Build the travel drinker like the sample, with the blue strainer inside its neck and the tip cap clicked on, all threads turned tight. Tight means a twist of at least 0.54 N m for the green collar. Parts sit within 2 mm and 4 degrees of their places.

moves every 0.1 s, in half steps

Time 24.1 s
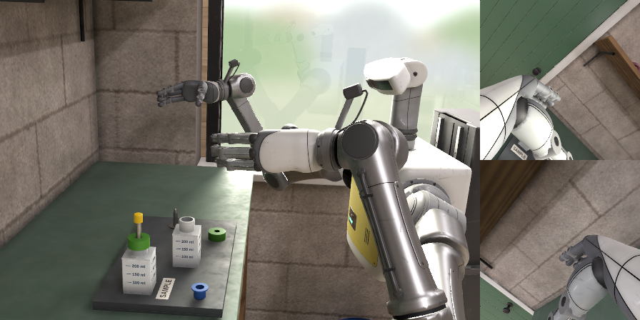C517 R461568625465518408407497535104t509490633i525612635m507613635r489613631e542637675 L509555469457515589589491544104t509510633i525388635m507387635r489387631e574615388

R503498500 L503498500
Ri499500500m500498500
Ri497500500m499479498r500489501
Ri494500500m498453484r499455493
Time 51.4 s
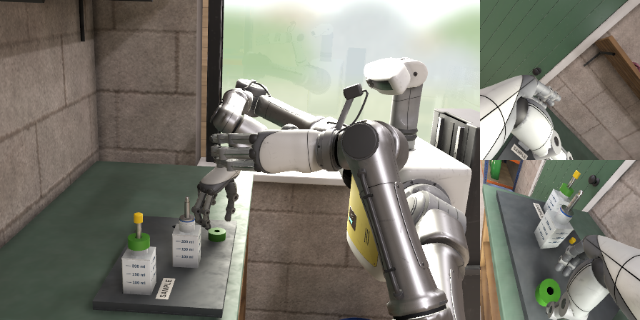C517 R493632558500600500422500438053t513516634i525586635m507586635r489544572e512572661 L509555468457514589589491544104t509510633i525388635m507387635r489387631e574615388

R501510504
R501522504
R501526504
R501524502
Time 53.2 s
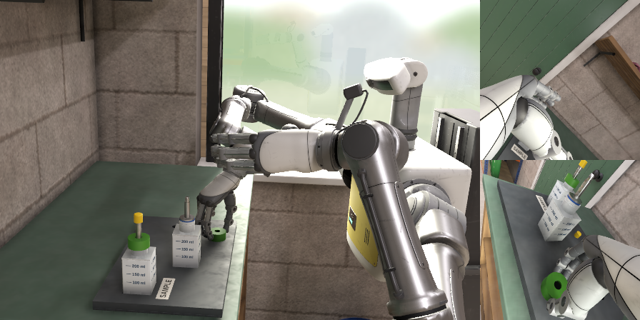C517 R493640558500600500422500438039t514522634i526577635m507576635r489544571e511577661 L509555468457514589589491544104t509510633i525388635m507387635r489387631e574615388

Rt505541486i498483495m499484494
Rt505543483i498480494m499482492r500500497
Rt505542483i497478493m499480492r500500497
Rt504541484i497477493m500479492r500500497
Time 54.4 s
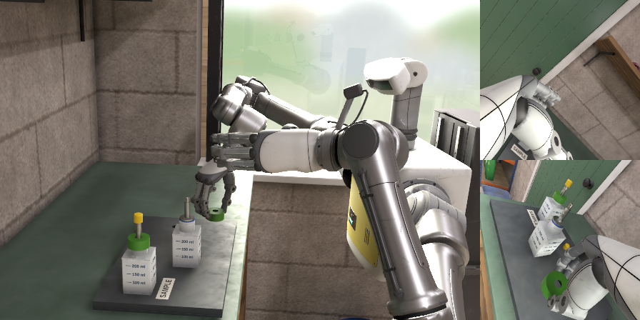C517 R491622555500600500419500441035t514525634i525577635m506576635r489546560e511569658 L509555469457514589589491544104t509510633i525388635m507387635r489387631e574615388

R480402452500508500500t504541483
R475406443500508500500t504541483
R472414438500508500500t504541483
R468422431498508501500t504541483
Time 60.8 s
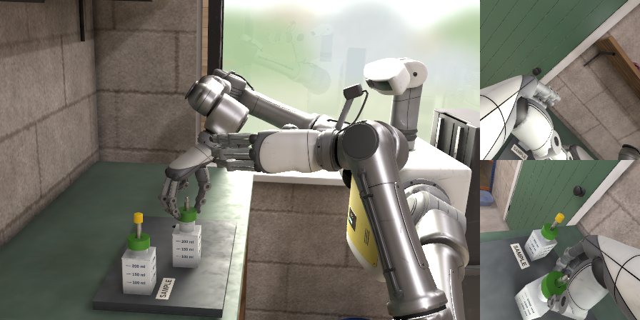C517 R477613526500600500413500451035t514525634i526577635m506576635r489546560e495561626 L509555468457514589589491544104t509510633i525388635m507387635r489387631e574615388

R502490503t502541484
Rt502541484
Rt502541484
Rt502541484
Rt501541484
R501502502t501541484
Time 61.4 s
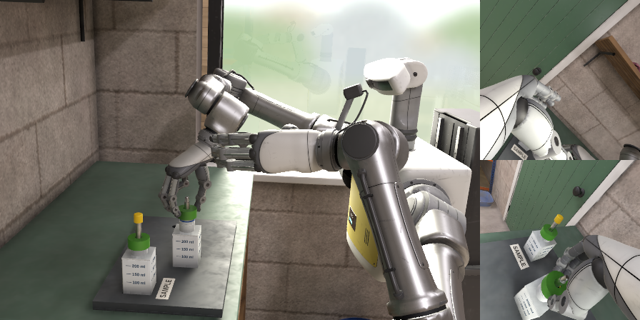C517 R477612526500600500413500451035t514525634i526577635m506576635r489546560e495560626 L509555468457514589589491544104t509510633i525388635m507387635r489387631e574615388

R501506502t501541484
R503510500t501541484m500480492
R504510502t501541484
R502508503t501541484
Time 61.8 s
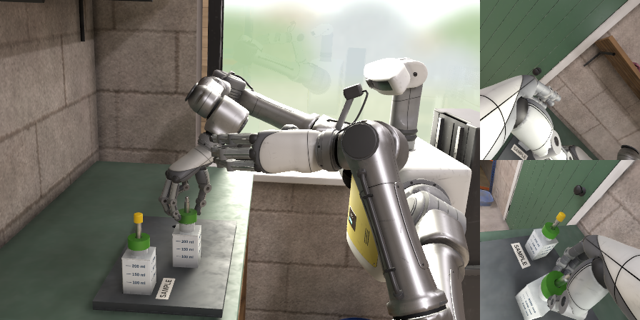C517 R477614526500600500413500451035t514525634i527577635m507576635r489546560e495562626 L509555468457514589589491544104t509510633i525388635m507387635r489387631e574615388

R502506503t501541484
R502504503t501541484
Rt502541484
R501500502t502541484
Rt502541484
Rt502541484
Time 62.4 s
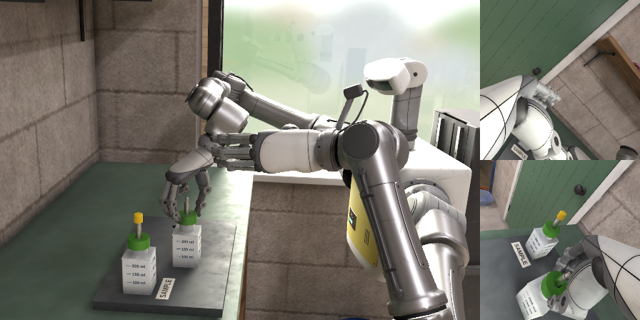C517 R477615526500600500413500451035t514525634i527577635m507576635r489546560e494562626 L509555468457514589589491544104t509510633i525388635m507387635r489387631e574615388

R501500502499518498500t502541484
R501500502499542498500t502541484
R503502500500570500500t502541484
R503502500503594500500t502541484
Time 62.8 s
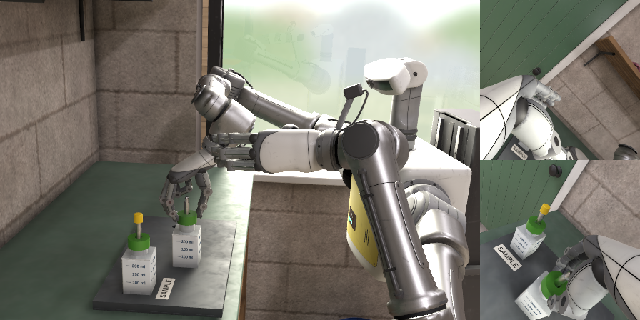C517 R477615526501600499402501479035t514525634i527577635m508576635r489546560e493558619 L509555469457515589589491544104t509510633i525388635m507387635r489387631e574615388

R501502502503606500500t502541484e496460391
R501502502503608500500t502541484e515436389
R501502502503610500500t502541483e535416383
R501502502503610500500t502541484e546420387
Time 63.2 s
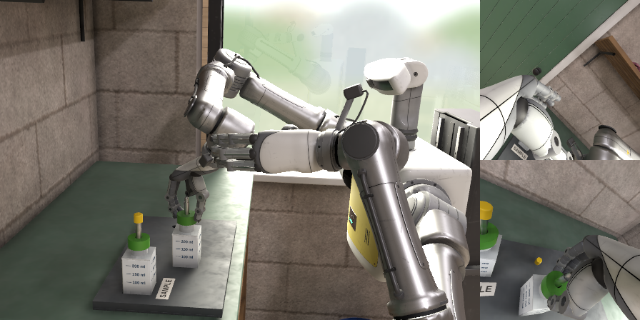C517 R477615526501600500423501564035t514525634i527576635m508576635r489546560e496545596 L509555468457514589589491544104t509510633i525388635m507387635r489387631e574615388

R500502503501610502500t502541484e544442397
R500502503500608500500t502541484e535466409
R498500504500610500500t502541484
R498500504500610500500t502541484
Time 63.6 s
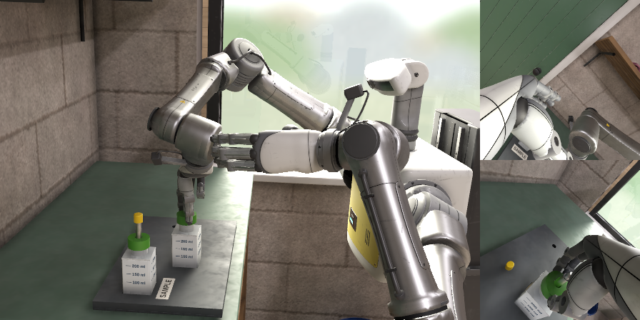C517 R477615526500600500494500600035t514525634i527577635m508576635r489546560e503537578 L509555468457514589589491544104t509510633i525388635m507387635r489387631e574615388

R500502503500610500500t502541484
R501502504500610497500t502541484
R502502503500608497500t503541484
R501502504500608500500t503541484
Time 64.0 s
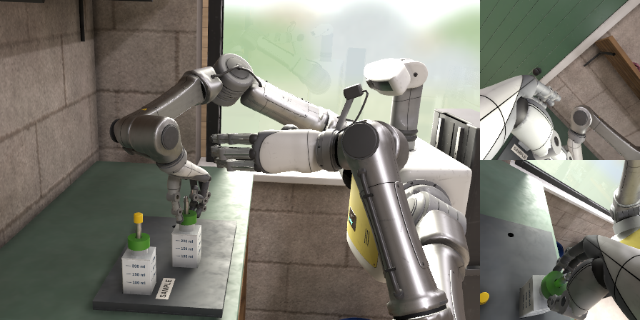C517 R477615526500600500568500574035t514525634i527577635m508576635r489546560e498546578 L509555468457514589589491544104t509510633i525388635m507387635r489387631e574614387

R501502504500610500500t503541484i496477493e479524542
R501502504499610498500t503541484
R501502504499610498500t503541484
R501502504499610498500t503541484e497496584
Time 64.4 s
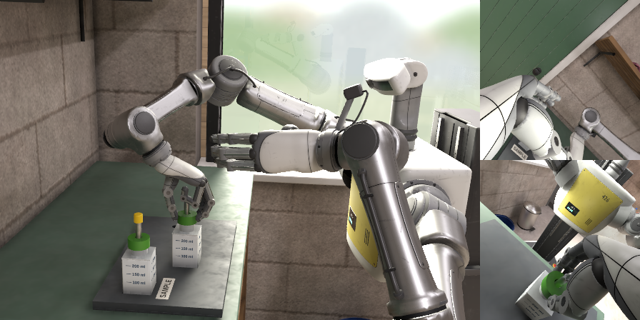C517 R477616526500600501600500501035t514525634i526577635m507576635r489546560e495549590 L509555468457514589589491544104t509510633i525388635m507387635r489387631e574615388

R501502504497610500500t503541484
R501502504497610500500t503541484
R502502506497610500500t503541484e527470593
R504502505497608500500t502536488i498480495m499483494
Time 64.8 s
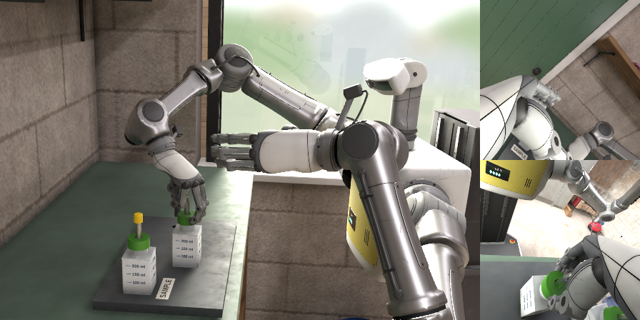C517 R477616526500600501576501435035t514525634i526577635m507576635r489546560e499543609 L509555468458514589589491544104t509510633i525388635m507387635r489387631e574615388

R502500503497592500500t500516496i499492498m500493498
R501502504497570500500t500499500i499500500m501500500
R501502504497540500500i499501500m500501500
R502500503498516501500i500501500
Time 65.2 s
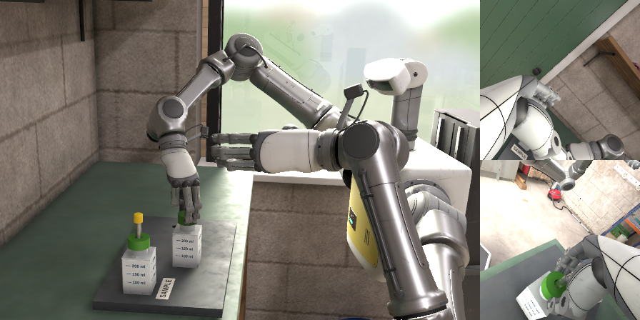C517 R477616526501600500534500406039t514522634i525578635m508577635r489546560e505537619 L509555468457514589589491544104t509510633i525388635m507387635r489387631e574615388

Rt500501500i500501500m500501500
R502500503500498500500t500499500i500502500m500502500
R502500503500480500500t499496500i500505500m500505500r500499502
R501500502498458501500i500505500m500505500r500499506
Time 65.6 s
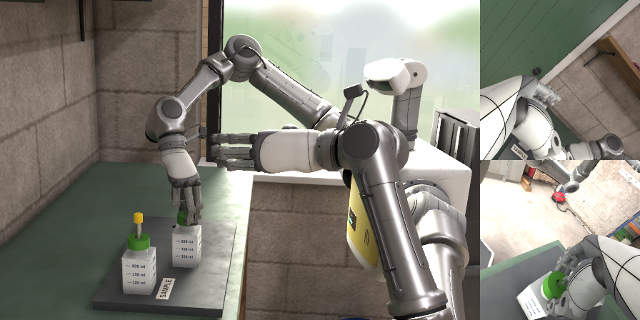C517 R477616526500600500542500409046t514520634i526582635m507581635r489546561e505537619 L509555468457514589589491544104t509510633i525388635m507387635r489387631e574615388

R501500502500432500500t500498500i500503500r500498508
R501498502500408500500i500499500m499500500r500498507e462538428
R500498500500396500500t500501500m499498500r500499505
R503498500500392500500
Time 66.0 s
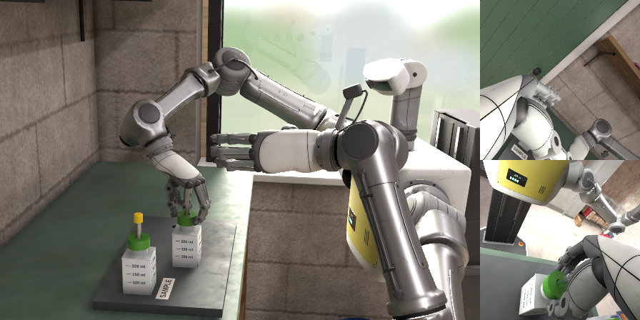C517 R477616526500600499585500448048t513519634i526582635m507583635r489544569e497545607 L509555468457515589589491544104t509510633i525388635m507387635r489387631e574615388

R504500502501392502500r500500502
R504498502501392502500e489520399
R503498500503392500500
R503498500503392500500
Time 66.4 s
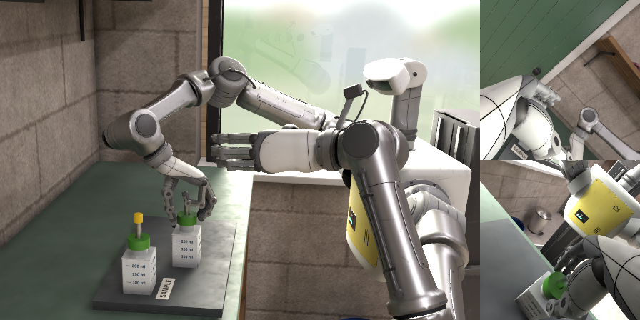C517 R477616526501600499593500535046t513519634i526582635m506582635r489544571e495549588 L509555468457515589589491544104t509510633i525388635m507387635r489387631e574615388

R501500502501392502500e516492429
R501498502501392502500e529466437
R504496502502392503500e536452449
R504496502501392504500e544440463
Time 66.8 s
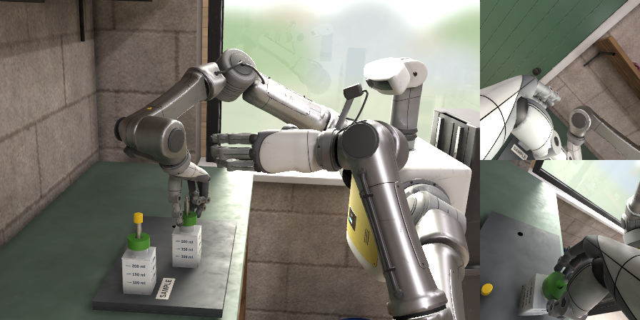C517 R477616526501600499539501592046t513519634i526582635m506582635r489544571e500543576 L509555468457514589589491544104t509510633i525388635m507387635r489387631e574615388

R502498503501392502500e542444482
R501496504501392502500
R500496503500392503500
R501496502500392503500e519462541
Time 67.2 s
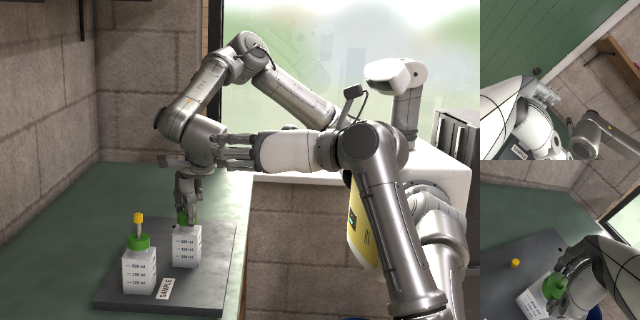C517 R477616526501600500470500595046t513519634i526582635m506582635r489544571e506533578 L509555468458514589589491544104t509510633i525388635m507387635r489387631e574615388

R504498502498392501500
R504496502498392501500e499486577
R502498503498392501500
R501498504498394501500i500499500
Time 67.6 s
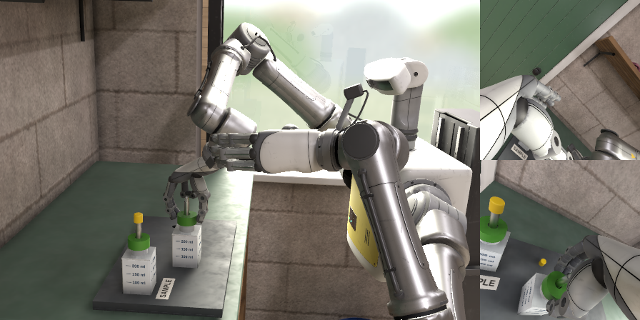C517 R477616526501600500406501535046t513519634i526582635m506582635r489544571e507529593 L509555468458514589589491544104t509510633i525388635m507387635r489387631e574615388

R502498503498410501500t501504500i500496500m500496500
R502498503498434501500i500495500
R503498500498462501500t501504500i500495500m500496500e500508538
Rt500499500i500498500m500496500
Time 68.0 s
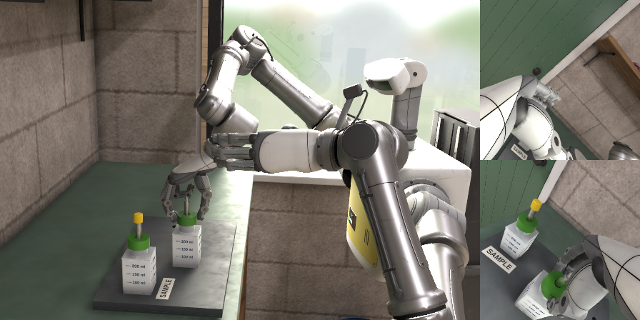C517 R477616526500600500400500494040t514522634i526578636m506577635r489544571e507531608 L509555468457514589589491544104t509510633i525388635m507387635r489387631e574615388

Ri500500499m500496500
Rm500496500
Rt500506500i500497500m500499500
Rt502524495i499489498m500492497r500500498
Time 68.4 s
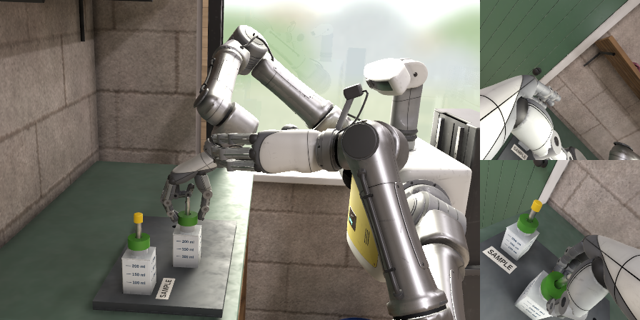C517 R477616526500600500400500494039t514521634i526577635m506575635r489544571e507531608 L509555468457514589589491544104t509510633i525388635m507387635r489387631e574615388

Rt504538488i498481496m500485494r500500497
R502500503t503535488r500500497
Rt503530491i498482496r500500497
Rt502529491r500500497
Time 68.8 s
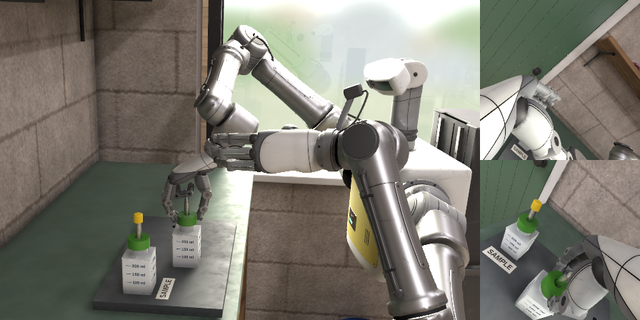C517 R477616526500600500400500494035t514524634i526577635m507575635r489544567e507531608 L509555468457514589589491544104t509510633i525388635m507387635r489387631e574615388

Rt502529491r500500497
Rt503534489i497480495m499483494r500501497
R502498503500508500500t504540485i497477493m499480492r500501497
R502498503500528500500t504540485r500501497
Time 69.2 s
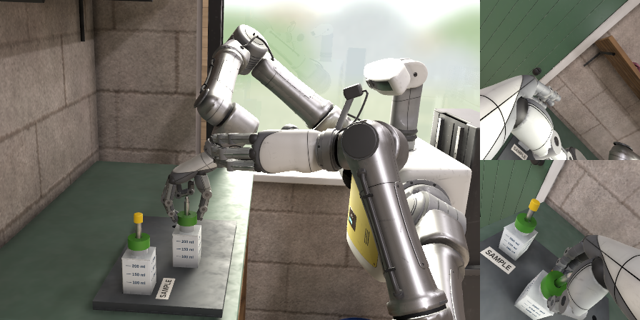C517 R477616527500600500400500499035t514524634i527576636m507574635r489545563e507531608 L509555468457515589589491544104t509510633i525388635m507387635r489387631e574615388

R503500500499554498500t503533489i497481495m499484494r500501497
R503500500499582498500t503534489
R501500502502600499500t504538486i496479494m499482493r500501498e502496399
R501500502503606500500t505542483i497477492m500480491r500501499
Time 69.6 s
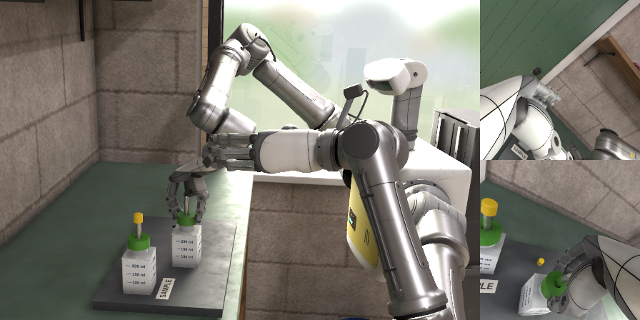C517 R477616526500600499419501558035t514524634i526576635m506574635r489546560e507529593 L509555468457514589589491544104t509510633i525388635m507387635r489387631e574615388

R501500502503608500500t505542484i497477493m500480492
R501500502502608499500t505542484
R501500504500608500500t505542483e484538441
R502502503500608500500t505542483
